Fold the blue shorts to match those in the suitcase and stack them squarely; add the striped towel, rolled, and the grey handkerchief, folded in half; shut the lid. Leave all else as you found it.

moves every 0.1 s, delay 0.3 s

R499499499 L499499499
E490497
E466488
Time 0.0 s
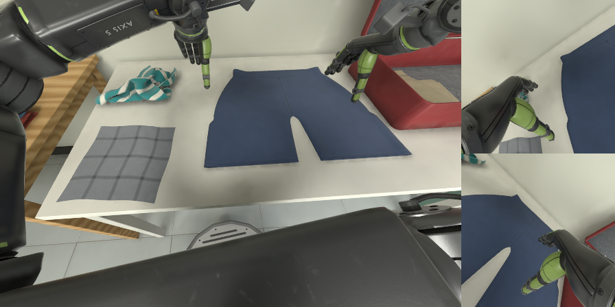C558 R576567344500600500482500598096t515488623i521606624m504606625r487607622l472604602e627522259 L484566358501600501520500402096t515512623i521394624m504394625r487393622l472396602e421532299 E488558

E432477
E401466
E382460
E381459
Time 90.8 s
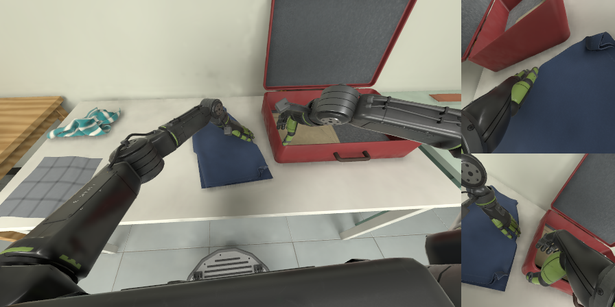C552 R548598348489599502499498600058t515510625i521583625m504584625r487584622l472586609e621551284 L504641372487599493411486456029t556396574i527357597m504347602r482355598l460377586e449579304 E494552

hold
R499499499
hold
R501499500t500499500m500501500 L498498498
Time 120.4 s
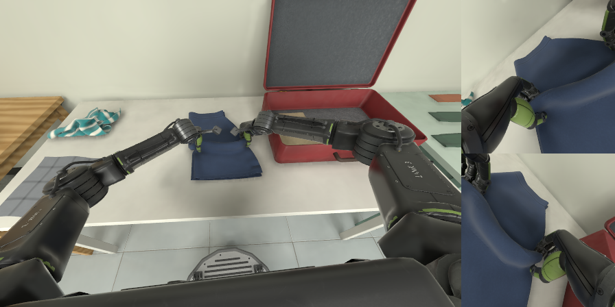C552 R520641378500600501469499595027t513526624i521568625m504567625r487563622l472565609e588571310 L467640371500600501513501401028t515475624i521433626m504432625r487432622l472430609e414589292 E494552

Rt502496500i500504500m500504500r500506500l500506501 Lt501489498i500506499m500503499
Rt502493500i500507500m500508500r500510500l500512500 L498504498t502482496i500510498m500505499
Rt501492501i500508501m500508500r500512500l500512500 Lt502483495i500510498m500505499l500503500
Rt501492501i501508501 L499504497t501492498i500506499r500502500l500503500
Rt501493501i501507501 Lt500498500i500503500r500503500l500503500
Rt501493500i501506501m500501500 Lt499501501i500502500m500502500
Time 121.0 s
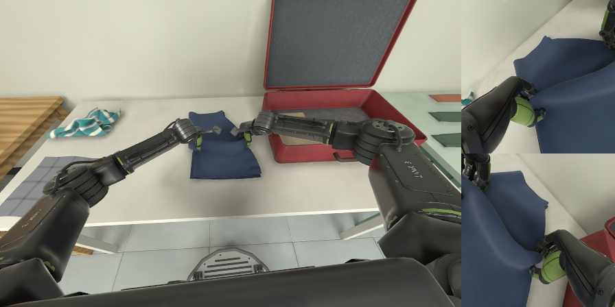C552 R520641378500600501469499595036t514522624i520572625m504574625r487573622l472576609e588571310 L466641371500600501513501401011t516463622i521439624m504436625r487438622l472436610e414589292 E494552

Rt501494500i500505501 L499505498t499502501l500502500
Rt501504500i500500501m500499500r500494500l500494500 Li500501499m500501500l500501500
Rt501515498i500495499m500497499 L499505497t499504501i500499500r500498500l500498500
Rt502525495i500489498m500494499 Lt499506501i500497500m500499500r500495500l500494500
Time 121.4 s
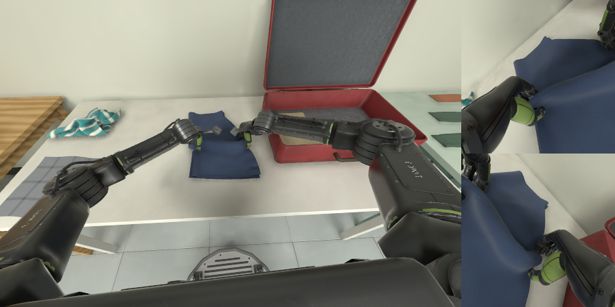C552 R520640377500600501469499595045t515516624i521576625m504576625r487577622l472579609e588571310 L466641371500600502513501401011t516464623i521439625m504436625r487441622l472439610e414589292 E494552

Rt502526493i500487497m500493498 Lt499506502i500497501m500499501r500494499l500494500
R500504498t502523492i499486497m500492498r500497500l501497500 Li500498501m500501501r500498500l500497500
Rt501510497i500492499m500494499r500495500l500495500 Lt500503501m500499501r500503500l500503500
R500503498t500498502i500497500r500495500l500494500 Lt500496499i500502500m500501500r500506500l500506500
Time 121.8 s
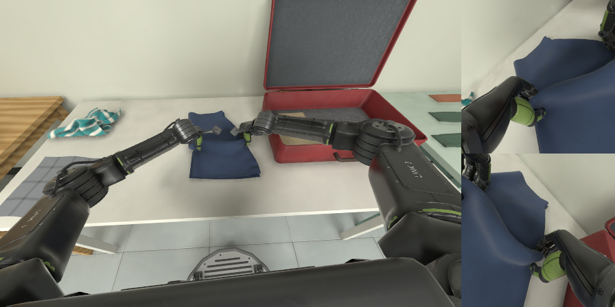C552 R520641377500600501469499595015t516538620i521567624m504570624r487571622l472573609e588571310 L467641370500600501513501401015t515467623i521438625m504436625r487436622l472434610e414589292 E494552

Rt499493504i500499501m500500501r500496500 L499505497t500494498i500503499m500502499
R500504498t499492504i500500501r500496500l500496500 L499504498t500497499i500502499
Rt499492503i500501501m500500501 Lt500499500i500501500m500501500
R501505497t500494502m500500501 L499504498t500495499i500502500m500502500
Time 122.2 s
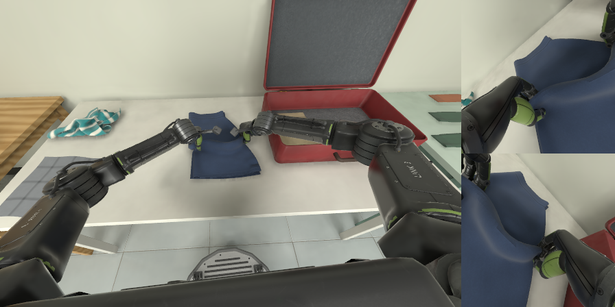C552 R520641378500600501469499595006t516543620i521563623m504565623r487565622l472567609e588571310 L467641370500600501513501401013t515466623i521438625m504436625r487441622l472439610e414589292 E494552

Rt500493502i500503501m500501501r500502500l500502500 Lt501489496i500506498m500503499
Rt500491502i500505502m500502501r500505500l500505500 Lt501486496i500507498m500504499
Rt500491501m500503500r500506500l500506500 Lt501489497i500506498r500501500
Rt500492501i501506502 Lt501491498i500505499
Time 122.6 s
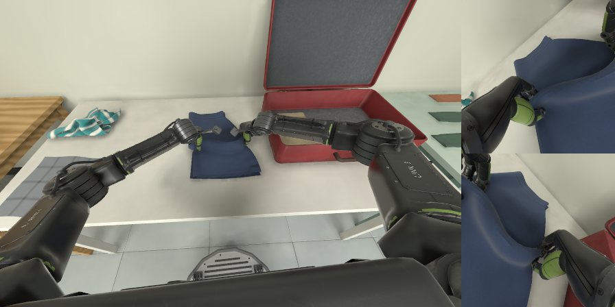C552 R520641378500600502469498595014t515535623i521563624m504566625r487563622l472565609e588571310 L467641371500600501513501401011t515464623i521439625m504437625r487441622l472440610e414589292 E494552

R501505498t500493500i501507501m500501500 L499505498t501493498i500504499l501501500
Ri501508502 Lt500496499i500503500m500502500r500502500
R500504498t500496501i501508502 Lt500498500i500502500l500501500
R500504498t501505500i500502501r500494500l501495500 Lt500494498i500504499m500503499
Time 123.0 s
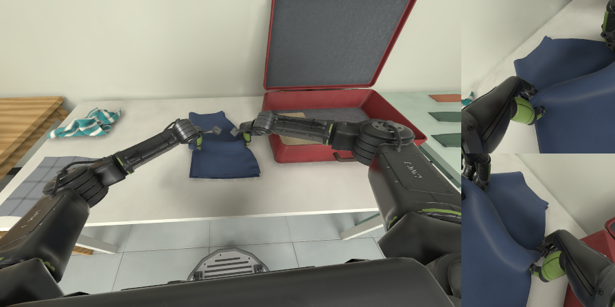C552 R520641378500600502469498595024t515527624i521564624m504568625r487569622l472570609e588571310 L466641371500600501513501401009t516462623i521440625m504438625r487441622l472440610e414589292 E494552

Rt502520495i500494498m500496499 L499505498t501492498i500505499l500501500
Rt503533488i499487495m501492497l500495500 Lt500494498i500504499
Rt503528488i499486495m501491497r500498500l500497500 L499504497i500503499m500502500
Rt502518491i500488496m500493498r500498500l500497500 L499504497t501489496i500506498m500504499r500502500
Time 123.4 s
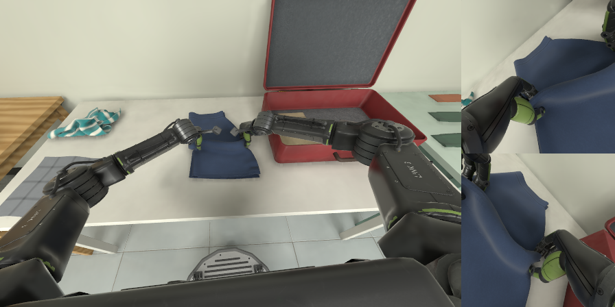C552 R520641378500600501469499595019t516531623i521564624m504567625r487564622l473567610e588571310 L466641371500600501513501401009t516463623i521440625m504438625r487442622l472441610e414589292 E494552

R501503498t503516492i500487496r500497500 Lt502483493i499509496m500506498
Rt503517492i500486496m500497500l500498500 Lt503474489i499514495m500508497
Rt503517492i499485496m500496500r500497500l500497500 Lt504470485i499517493m500509496
Rt503518491i499484495m500496499r500497500l500497500 Lt504470484
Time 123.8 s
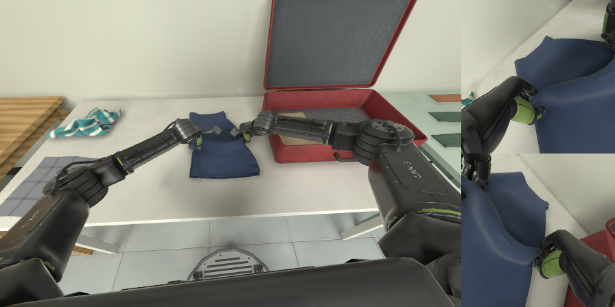C552 R520641377500600501469499595000t516546618i521560623m504558622r487561622l473563609e588571310 L466641370500600501513501401007t516462623i521441625m504439625r487443622l472442610e414589292 E494552

R500505498t503520490i499483494m500495498r500497500l500497500 Lt504470484i499517493m501509496l500501500
Ri499482494r500497500l500497500
Li499518493
R501505498t503522489i499482493m501496499r500498500l500498500 Lr501502499l500501500
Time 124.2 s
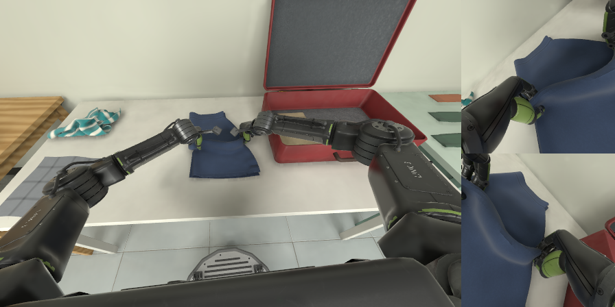C552 R520641378500600501469499595000t516546619i521559624m504556623r487558622l472560610e588571310 L467641370500600501513501401005t516460623i521441625m503440624r487443622l472442610e414589292 E494552

R501505498i499481493 Lm500510497
R501504498t503523488m500496499r500498500l500499500 Lt504470485
Ri500480492m500496499l500498500 L498505499t504470484
Rt504524487i500479492r500498500 Lt504469484i501519493m501510496r500502500l500501500
Rm500496499
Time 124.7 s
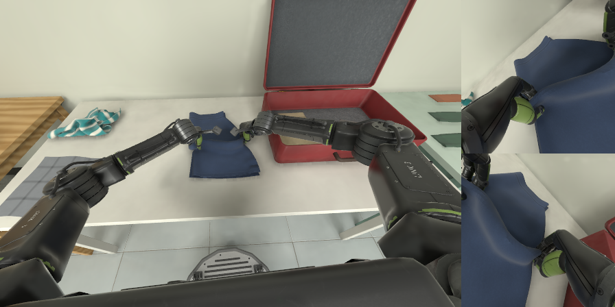C552 R519641378500600501468499595000t516546620i520559625m505553622r487555622l472557610e588571310 L467640370500600501513501401004t515460623i519441625m504440625r488444622l472443610e414589293 E494552

Rl500499500 L498504498r500502500
Rt505524487i502478491r500499500 Lt504468484i499519492r500502499
Rl500499500 L499505498l500501500
Lm501510496r500502499
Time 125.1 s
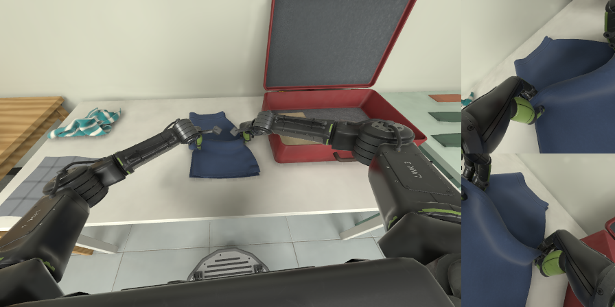C552 R519641378500600501468499595000t514546620i517560625m504550621r487553622l472555610e588571310 L467640371500600501513501401004t516461623i521442625m504441625r488444622l472444610e414589293 E494552

hold
Ri503477491
Rt506523488i503479492 Lr500502500
R502503499t504515493i503482493m500500501r500501500l500501500
R502502499498501500500t502497501i502495498m500508503r500508500l501506500
R500501498498501501500t500486503i501502499m500511503r500511500l500507500 Lt503467483
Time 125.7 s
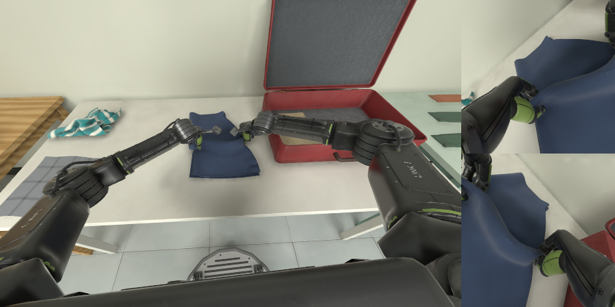C552 R519640378500600501468499595000t514546620i517560626m504550622r487552622l472554610e588571310 L467640371500600501513501401004t517461623i522442625m505441625r487445622l472445610e414589293 E494552

R500500498499500502500t500483503i501504499m500511502r500510500l500509500
R501498498499500503500t500476503i501512500m500514501r501509499l500512500
R501497499498500504500t500489502i501510501m500507501r500506500l501508500
R500497498498500505500t500487500i501519500m500514500r500511500l500514500
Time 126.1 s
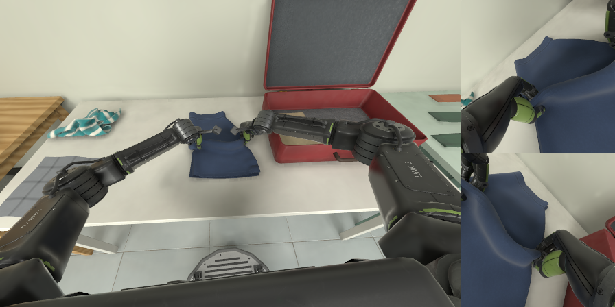C552 R520640377499600500469500595006t515538623i520560625m504559625r487561622l472560610e588571310 L466640370500600501513501401004t517461623i522442625m505441625r487445622l472445610e414589292 E494552

R501498498498500506500t500497500i500506500m500505500r500507500l500507500
R500498497498500507500t500487500i500512500m500515500r500513500l500516499
R500498497498500507500t500495500i500502500m500505500r500507500l500506499
R500499497498500506500t500487500i500511500m500513500r500514500l500512499
